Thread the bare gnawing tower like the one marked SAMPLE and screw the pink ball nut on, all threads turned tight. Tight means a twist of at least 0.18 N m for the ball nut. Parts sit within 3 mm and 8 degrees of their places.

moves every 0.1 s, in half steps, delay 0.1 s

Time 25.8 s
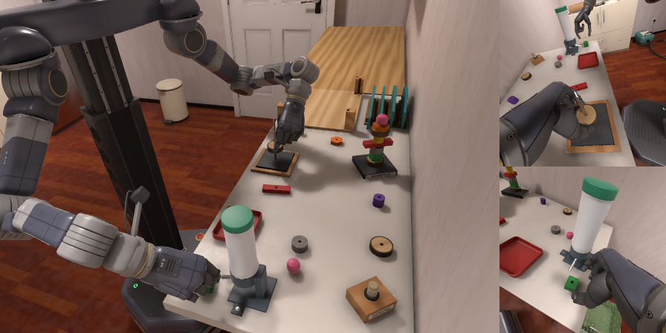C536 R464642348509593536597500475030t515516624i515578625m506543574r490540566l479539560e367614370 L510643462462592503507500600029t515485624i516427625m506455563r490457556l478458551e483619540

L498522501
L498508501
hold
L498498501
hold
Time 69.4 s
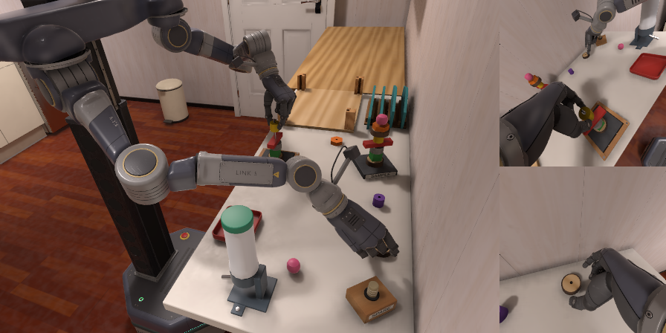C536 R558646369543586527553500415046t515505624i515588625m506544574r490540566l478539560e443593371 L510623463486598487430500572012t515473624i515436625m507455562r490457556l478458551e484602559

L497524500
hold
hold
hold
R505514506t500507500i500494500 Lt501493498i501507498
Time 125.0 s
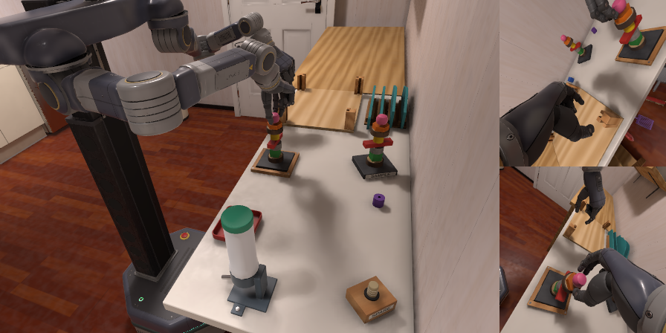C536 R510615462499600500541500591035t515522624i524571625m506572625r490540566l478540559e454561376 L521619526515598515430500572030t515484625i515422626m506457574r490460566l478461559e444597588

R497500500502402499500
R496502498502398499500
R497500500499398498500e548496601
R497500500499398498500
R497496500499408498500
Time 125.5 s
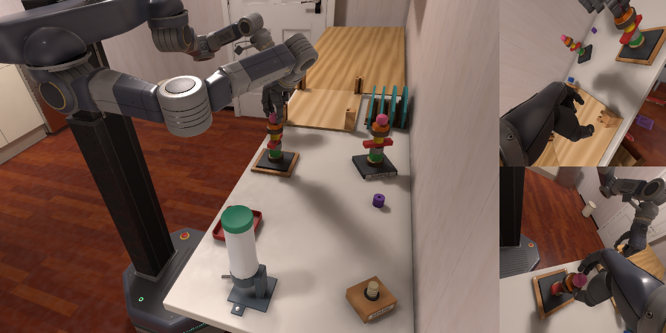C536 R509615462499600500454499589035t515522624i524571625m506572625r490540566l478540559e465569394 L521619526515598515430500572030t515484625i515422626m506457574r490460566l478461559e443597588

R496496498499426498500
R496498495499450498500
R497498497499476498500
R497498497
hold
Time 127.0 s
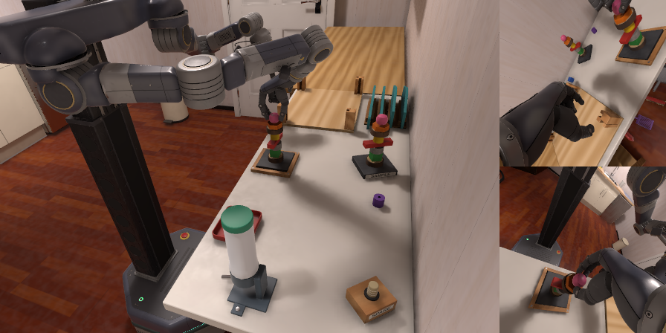C536 R509615463500600499423500564024t514527624i524565625m506565625r490540566l479540559e468567406 L521619527515598515430500572030t515484625i515422626m506457574r490460566l478461559e443597587

R499498498500590500500t502514496i499493498m500493497r500500497l501500497
R497498500500600500500t502514496i498492498m499492497r500500497e461504400
R497498500502600499500t502516496i498491498m499491497r500500497l500500498
R497498500502600499500t502518495i498490497r500500497l500500498e455480421
R497498500502598499500t502519494m500491497r500500497l500500498
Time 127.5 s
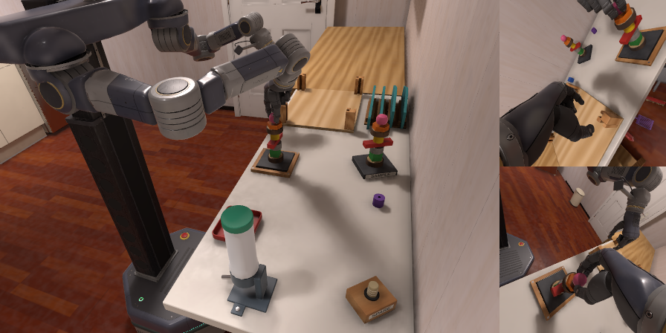C536 R509615462500600499488501599022t515528624i524565625m506565625r490540561l479540556e460568384 L521619526515598515430500572030t515484625i515422626m506457574r490460566l478461559e443597587

R497498500502588499500l500501498e468432462
R497498500503580500500t501513497i499493498m500494498r500501497l500501498e478412487
R500498500501576502500l500501498
R500498500500572500500l500501498
R497498500500570500500t502514496i499494498r500501499e502442530
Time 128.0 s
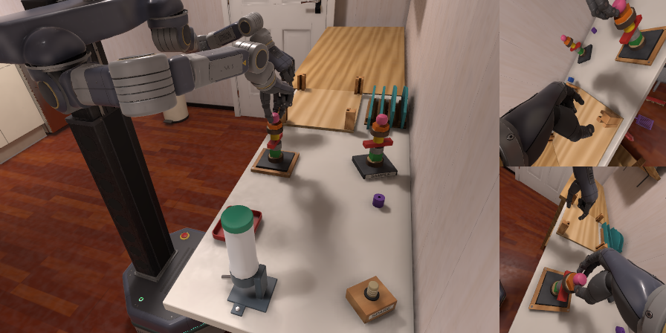C536 R509615462500600500564500577022t514528624i524565625m506565625r490541557l478541552e453549377 L521619526515598515430500572030t515484625i515422626m506457574r490460566l478461559e443597587

R497498500500572500500e514492523
R499498498500580500500e528534521
R499498498502588499500t502514496i498493498m500493497r499502499
R499498498502594499500t502515496i498492498m500492497
R500498500500598500500t502516495
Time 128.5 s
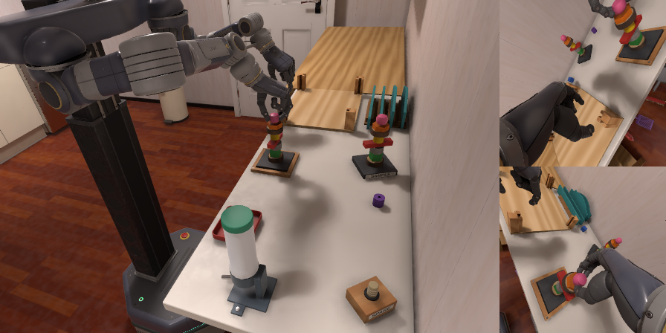C536 R509615462499600500599501516022t514528624i524565625m506565625r490542556l478541551e457546385 L521619526515598515430500572030t515484625i515422626m506457574r490460566l478461559e443597587

R500498500500600500500e539500593
R499498498500600500500t502518495i499492498m500492497
R499498498500600500500t503520494i499491498m500491497e524502594
R496498498498596501500i499491497
R496498498498580501500e512514568
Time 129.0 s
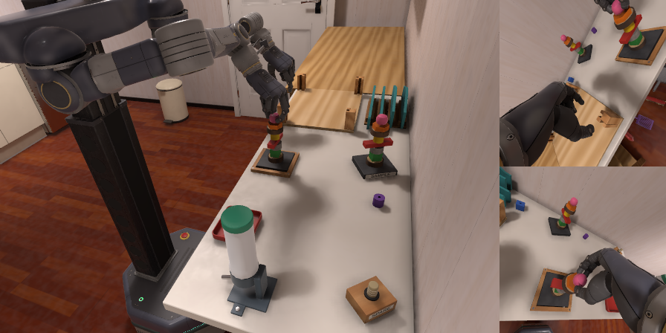C536 R510614463500600500566500425022t514528624i524565625m506565625r490543556l478542551e467547413 L521619526515598515430500572030t515484625i515422626m506457574r490460566l478461559e443597587

R496498498500558500500m500491496e507506552
R497498497500532500500
hold
hold
Ri498492498
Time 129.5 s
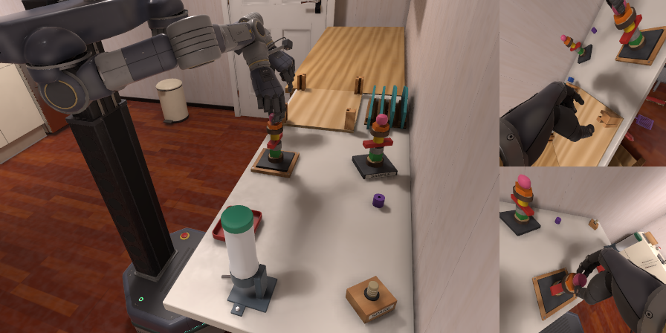C536 R509615463500600500535500406021t514528624i524564625m506564625r490543556l478542551e468548419 L521619526515598515430500572030t515484625i515422626m506457574r490460566l478461559e443597587

R499498498500498500500t502509498i499496499m500496499
R499498498500492500500t500499500i500501500m500501500
R497498500502474499500t500498500i500501500m500502500
R497500500502452499500t500498500i500503500m500503500e492480465
R499500498500426500500t500497500i500504500m500504500
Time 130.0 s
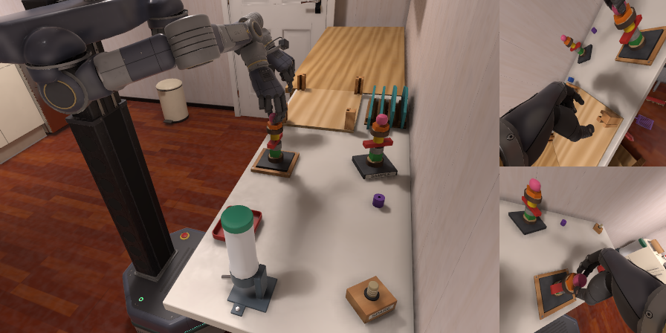C536 R509615463500600500547500412026t514526624i524566625m506566625r490543556l478542551e468548417 L521619526515598515430500572030t515484625i515422626m506457574r490460566l478461559e443597587

R496498498500408500500t500496500i500504500m500505500r500498502l500499501e481476427
R496498498500400500500i500503500r500499504l500499503
R496498498500400500500t501498500i500502500r500497505e468488409
R496498498503400500500r500499506l501499505
R497498500503400500500t501500500i500501500r500500504e461508410
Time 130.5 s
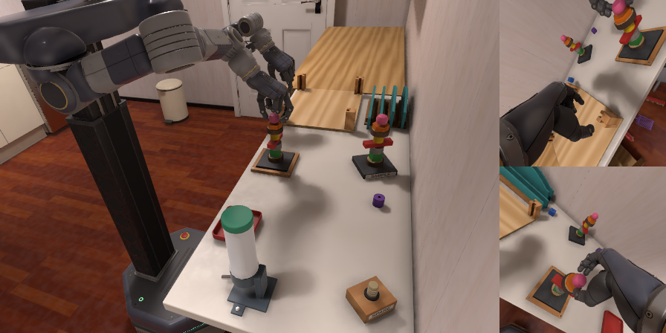C536 R510615462500600499598500480035t514522624i524571625m506572625r490540560l478540554e462542397 L521619526515598515430500572030t515484625i515422626m506457574r490460566l478461559e443597587

R497500500502408499500m501500500r500500504l500500503
R497498500502418499500l500500502e471512446
R497498500500424500500r500500502l500500502
R499498498500426500500
R499500498503426500500r500500501e494564468
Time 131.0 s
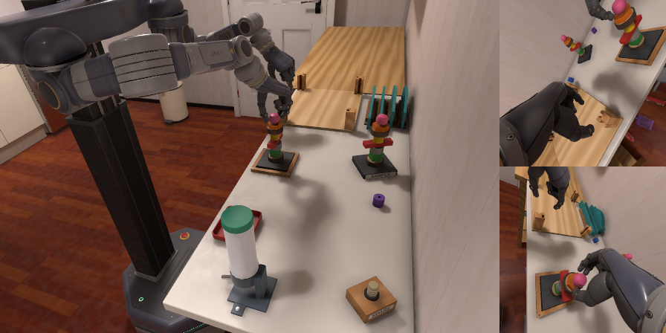C536 R509615463500600499582501557035t515522624i524571625m507572625r490540565l478540559e454546379 L521619526515598515430500572030t515484625i515422626m506457574r490460566l478461559e443597587

R500500497502428499500l501499501e500560482
R499500498500428500500
R497498500500426500500e517558514
R497500500500416500500
R497498500499404498500e539546556
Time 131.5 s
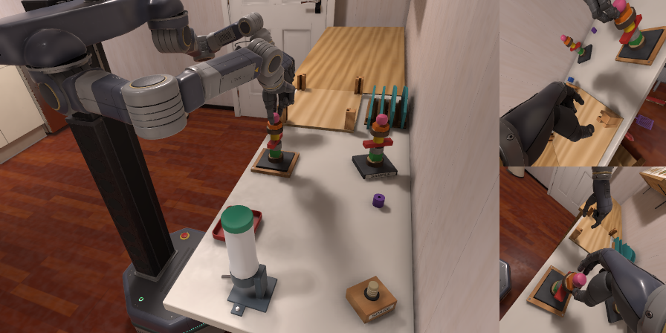C536 R510615462499600500519500598035t515522624i524571625m507572625r490540566l479539560e457565379 L521620526515598515430500572030t515484625i515422626m506457574r490460566l478461559e444598588

R497498500500398497500
R496500498502398499500e547508591
R496502498500398500500
R497498500499400498500
R496498498499414498500
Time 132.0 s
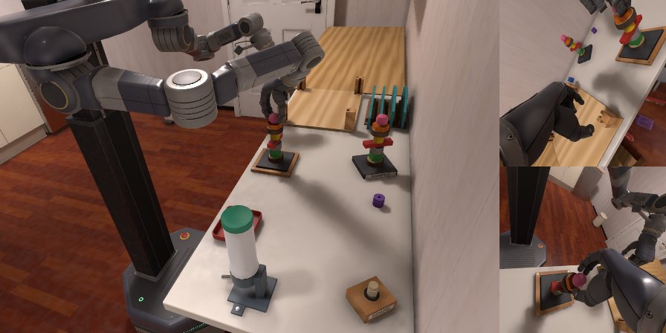C536 R510615463500600501438499579035t515522624i524571625m507572625r490540566l479539560e466568397 L521619526515598515430500572030t515484625i515422626m506457574r490460566l478461559e443597587

R497498497499434498500
R497498497497460500500
hold
R496498495499498498500
hold
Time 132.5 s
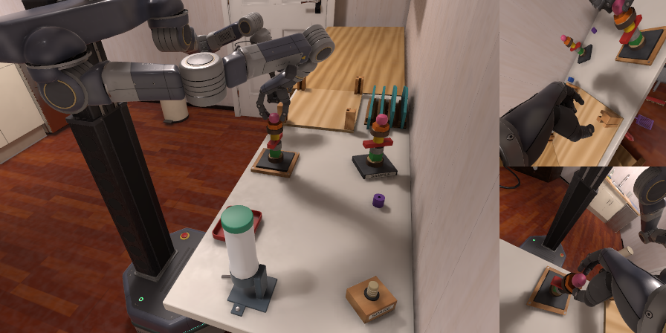C536 R509615463499600500411499547035t515522624i524571625m507572625r490540566l479539560e470566417 L521619526515598515430500572030t515484625i515422626m506457574r490460566l478461559e443597587

hold
R497500500500502500500t500502500i500498500m500498500
R497500500500504500500t500505500i500496500m500495500
R496498498500504500500e502494496
R495498497500506500500t500504500i500496500m500495500
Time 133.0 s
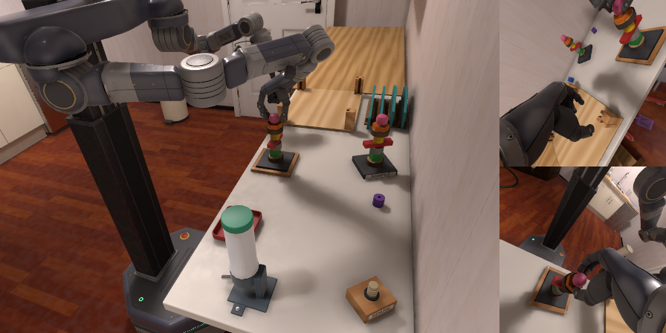C536 R510615463500600500413500549028t515525624i524568625m507568625r490540566l479539560e470566415 L521619526515598515430500572030t515484625i515422626m506457574r490460566l478461559e443597587

R497498497500508500500t500504500i500496500m500495500
R496500498500512500500t500504500i500496500m499500500
R496500498500528500500t500501500i499500500m500498499
R497500497500548500500t501508498i499497499m500495498r500500499l500500499
R497500497499572498500t502515496i498494498m500492497r500500497l500500497e477512410
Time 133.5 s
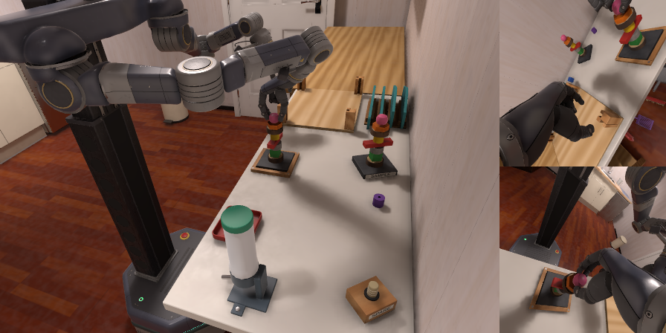C536 R509615462499600500422500563025t514527625i524566625m506567625r490540566l479539560e469567410 L521619526515598515430500572030t515484625i515422626m506457574r490460566l478461559e443597587

R497498497500590497500t503516495i499493498m499492497l501500497e470506395
R497498497502600499500t502516495i499492498m499491497r500500497
R499498498502602499500t503518494i499491497m499490496r500500497l501501497e456492407
R497498500502600499500t503518494i498490497m500489496
R497498500502598499500r500500497l500500498
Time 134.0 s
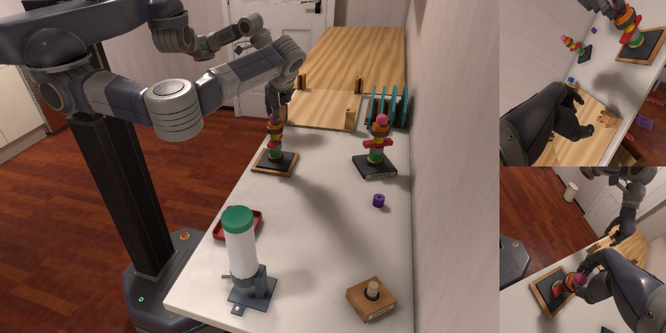C536 R509615462500600499497501600022t515529624i524566625m506565625r490540562l479539555e460568384 L521619526515598515430500572030t515484625i515422626m506457574r490460566l478461559e443597588

R497496500502590499500t502518494r500500497l500500498e468432462
R499496498500580500500t501516495i499492498m500492497l500500498e478406487
R499498498501574502500t501515496r500501497l500501498
R497498500502572499500t501513497i499493499m500494498
R497498500502570499500l500501499e499436530
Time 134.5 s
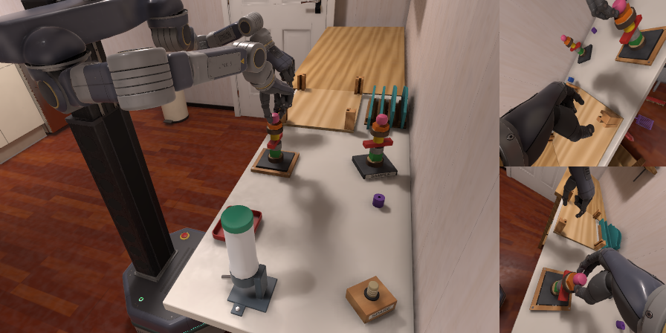C536 R509615462500600499573500569022t515528624i524565625m506565625r490541557l479540552e452545378 L521619526515598515430500572030t515484625i515422626m506457574r490460566l478461559e443597587

R499498498501570502500r500501499l500501499e512482527
R499498498501578502500
R499498498500588500500
R499498498499594498500i499494498r499502499l500501500
R499498498500598500500e536492584
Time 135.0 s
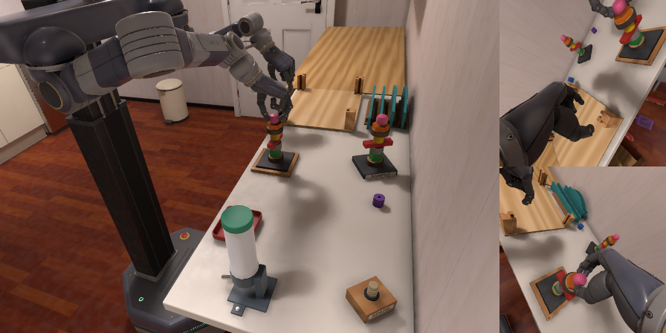C536 R509615462500600500600500509022t515528624i524565626m506565625r490541557l478541551e456540387 L521619526515598515430500572030t515484625i515422626m506457574r490460566l478461559e443597587

R499498498500602500500
R499498498500602500500t502516495i499493498m499493497e533510592
R499498498500600500500t502518494i498492497m499492497
R497498497500598500500t503520493i498491497m500491496e522524583
R496498498498582501500
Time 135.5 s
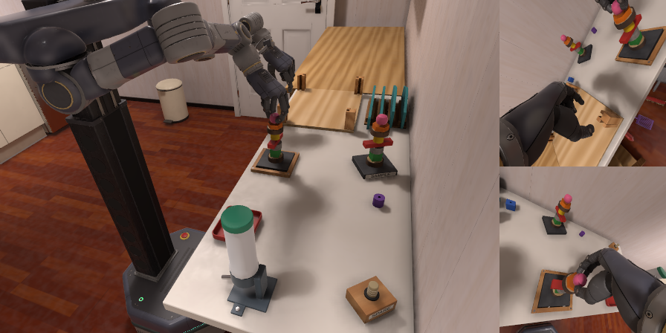C536 R510615462500600501559500419022t514528624i524565625m506565625r490543556l478542551e466543414 L521619526515598515430500572030t515484625i515422626m506457574r490460566l478461559e443597587

R496498498498562501500t502513496i499494498m500494498
R496498498500534500500
Rt503515496
Rt503514497
hold
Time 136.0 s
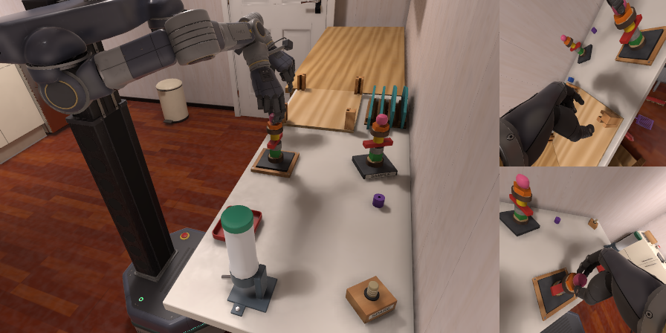C536 R509615462500600500534500406022t514528624i524565625m506565625r490543556l478542551e467546420 L521619526515598515430500572030t515484625i515422626m506457574r490460566l478461559e443597587

Rt502511498i499496499m500496499
R497498497500498500500t500504499i500499500m500499500
R497498497500494500500t500499500i500501500m500501500
R497498497500474500500t500498500i500502500m500502500e496486485
R497500497500452500500t500497500i500503500m500503500
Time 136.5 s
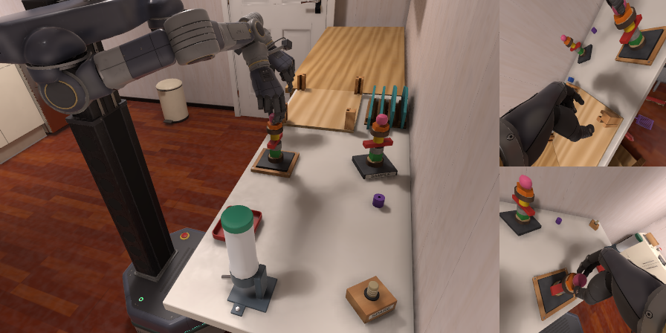C536 R509615462500600500542500409026t515526624i524566625m506567625r490543556l478542551e467545418 L521619526515598515430500572030t515484625i515422626m506457574r490460566l478461559e443597587

R497500497500428500500t500497500i500504500m500504500
R497500500502408499500t499497499i500502500e481476427
R497498500502400499500
R494498499501398502500t500499500i500501500m500502500r500498503l501498502
R496498498501398502500r501497504l500499503e469522398
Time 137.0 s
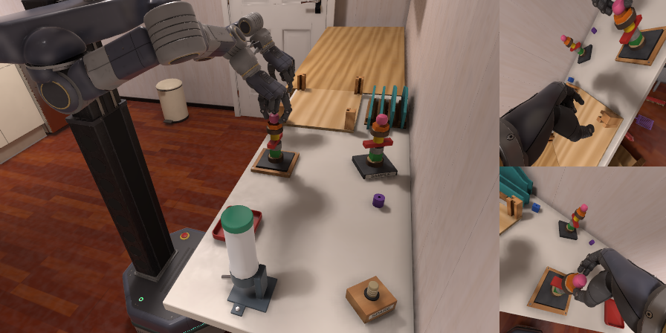C536 R509615462500600500592500461033t514522624i524569625m506570625r490543556l478542551e463540403 L521619526515598515430500572030t515484625i515422626m506457574r490460566l478461559e443597587

R497498500502400499500i500502501r500500505l501498505
R497498500502408499500i500501500r500500503l500499503e466528419
R497498500502416499500i500501500r500500502
R498498501503420500500r500500502l500500502
R499498498500424500500r500500502e486544465
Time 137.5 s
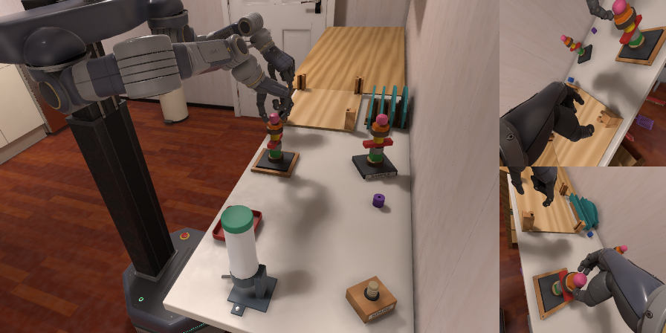C536 R509615462500600500589500545035t514522624i524571625m506572625r490541562l478540556e455546381 L521619526515598515430500572030t515484625i515422626m506457574r490460566l478461559e443597587

R500498497500426500500r500500502
R499500498502426499500r500500502l500500502e501562486
R497500497502426499500r500500502e510556502
R497500497500422500500
R497498500500412500500r500499501l501499501
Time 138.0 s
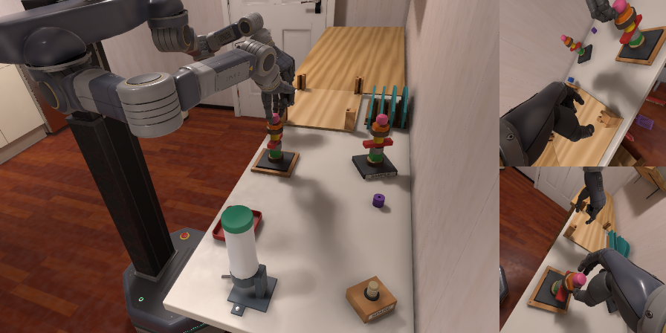C536 R510615462500600500540500592035t514522624i524572625m506572625r490541565l478540559e454560375 L521619526515598515430500572030t515484625i515422626m506457574r490460566l478461559e443597587

R497498500499402498500r500499501e539540559
R497500500499398498500
R497500500500398500500e550498597
R497502500500398500500
R497496500500400497500
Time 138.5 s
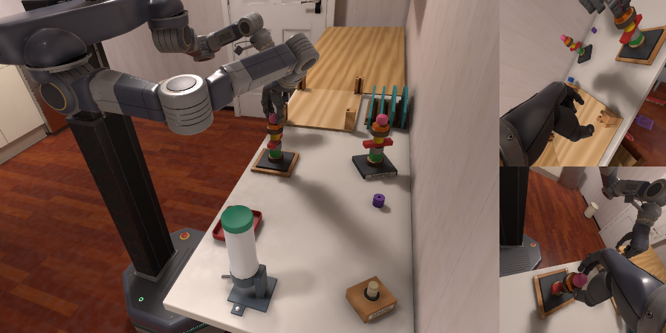C536 R510615462499600500443500582035t514522624i524572625m506572625r490540566l479539560e467569399 L521620526515598515430500572030t515484625i515422626m506457574r490460566l478461559e444597588

R496496498499416498500e526480609
R496498495499438498500
R497498497499466498500
hold
R497500497
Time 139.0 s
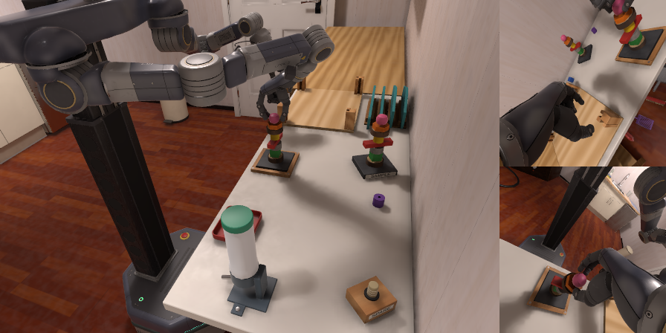C536 R510615463500600501412500547035t514522624i524572625m506572625r490540566l479539560e470566415 L521619526515598515430500572030t515484625i515422626m506457574r490460566l478461559e443597587

hold
Rt501504500i500496500m500496500
R497498500500502500500t501505500m500495500
R497498500500504500500i500496500m500495500
R496498498500504500500t500504500i500496500m500495500
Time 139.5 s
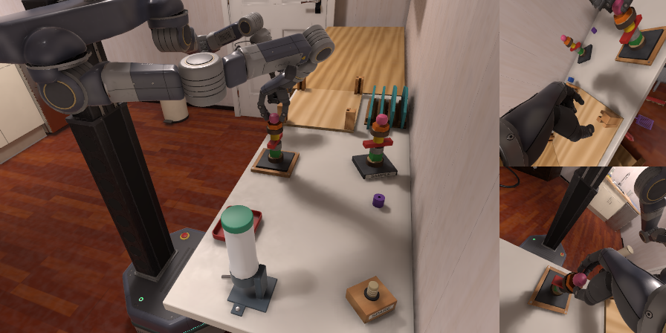C536 R510615462500600500412500548027t515526624i524568625m506567626r490540566l479539560e470566416 L521619526515598515430500572030t515484625i515422626m506457574r490460566l478461559e443597587

R496498498500506500500t500504500i500495500m500495500
R496500498500508500500t500499500i499500500m500499500
R496500498500512500500t501510498i499496499m500495498r500500499l500500499
R497500497500528500500t502521493i499491497m500490495r500500497l501500497
R497500497500548500500t503529490i499487496m500487494
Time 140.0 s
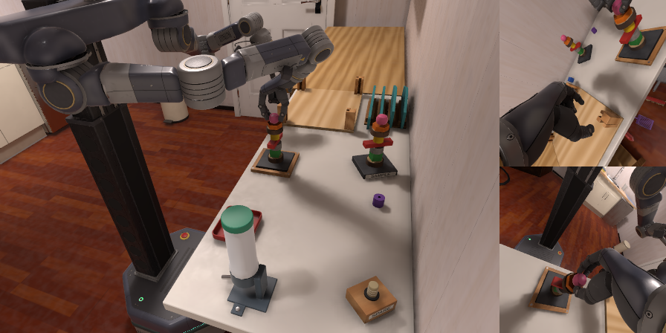C536 R510615462500600500417500555024t515527624i523566625m506565626r490540566l479539559e470567413 L521619526515598515430500572030t515484625i515422626m506457574r490460566l478461559e443597587

R496498498502574499500t503523492i498489497m500488495r500500497l501501497e480510407
R496498498500596497500t504524491i498488496m499488495r500500497l501500497
R496498498500606500500t504525490m499487494e456504391
R497498500500606500500r500500497l500500498
R497498500502604499500t504525491l500500498e456476422
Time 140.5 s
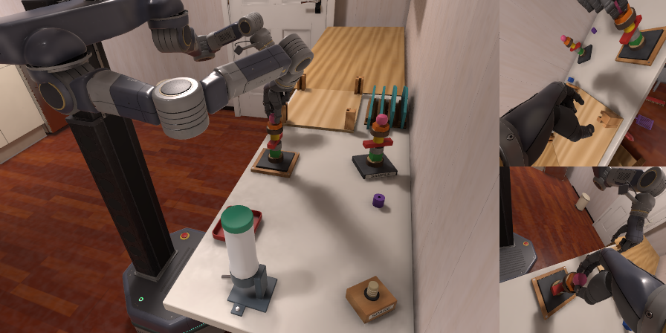C536 R510615462500600499491501600021t514529624i524565625m506565625r490540560l479539554e460568384 L521619526515598515430500572030t515484625i515422626m506457574r490460566l478461559e443597587

R497496500502600499500r500501497l500500498e460442442
R497496500502590499500t504523492i498490497m499489496l500501498
R498496501502578499500t505526490i497488496m499488495r500501498e482420491
R498498501502572499500t505523492i498490497m500489496
R499498498500570500500t505518495i498492498m500492497r499501499l500501499
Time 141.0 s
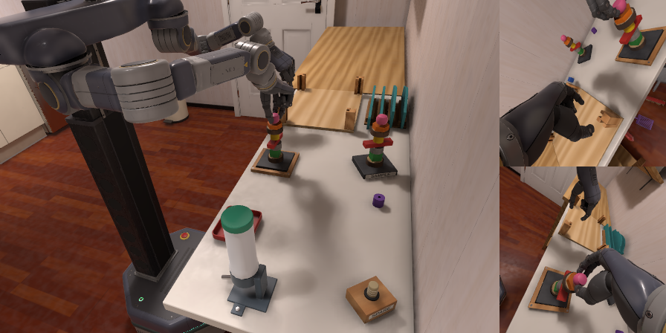C536 R509615462500600500561500580021t514529624i524565625m505565625r490541557l479540552e453554376 L521619526515598515430500572030t515484625i515422626m506457574r490460566l478461559e443597588

R499498498501570502500e504448530
R498498501501570502500r500501499l500501499e515492524
R499498498500566500500t505520494m500491497r500501499e522518523
R500498497502560499500t505523493i498490497m500490496r500502499
R500496500502540499500t506525491i498489496m500488495
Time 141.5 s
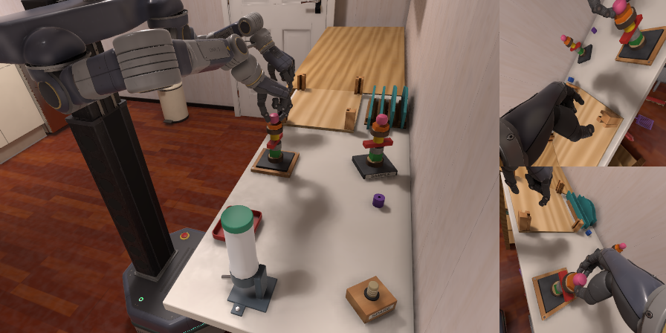C536 R509615462500600500596500530022t514528624i524565625m506565625r490542556l478541551e455545382 L521619526515598515430500572030t515484625i515422626m506457574r490460566l478461559e443597587

Rt506527490i498488496
hold
hold
R499498498500524500500
R499498498500548500500t508532486i498486495m499485493
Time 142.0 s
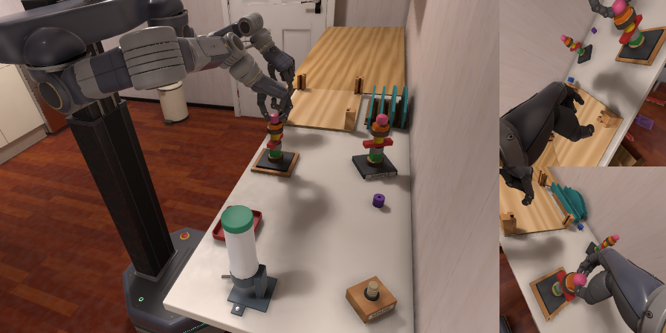C536 R509615462500600501599500511021t513529624i524565625m507565625r490543556l478541551e458544386 L521619526515598515430500572030t515484625i515422626m506457574r490460566l478461559e443597587

R497498500498562501500t509533486i498485495m499484493e526490559
R499498498498570501500
R499498498499574498500t511533486
R497498497499574498500t512533485m499483492e524504569
R497498497500568500500
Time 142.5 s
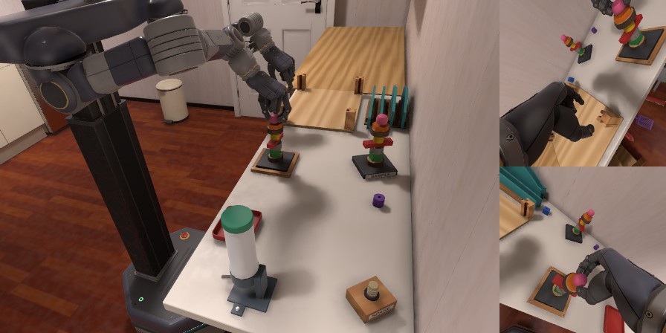C536 R510615463500600500587500451020t510529623i525563625m507565625r490543556l478541551e464544402 L521619526515598515430500572030t515484625i515422626m506457574r490460566l478461559e443597587

R496498498500556500500t514533485
R496498498498534501500
hold
Rt517533485i496485494m498481491
hold
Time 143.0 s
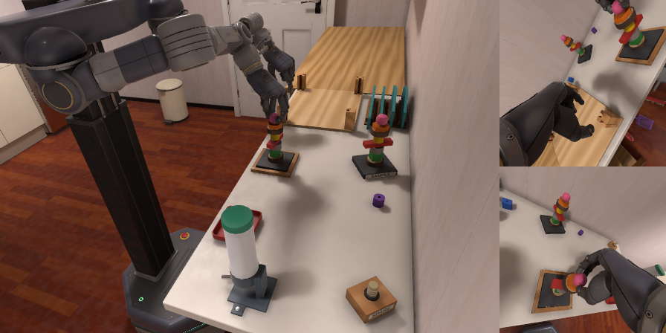C536 R509615462500600500571500430020t511530623i525564625m507566625r490543556l478541551e466546409 L521619526515598515430500572030t515484625i515422626m506457574r490460566l478461559e443597587

R499498498500506500500
R499498498500530500500m500483492e505502527
R499498498502556499500
R499498498500570500500
R499498498500568500500e508516553
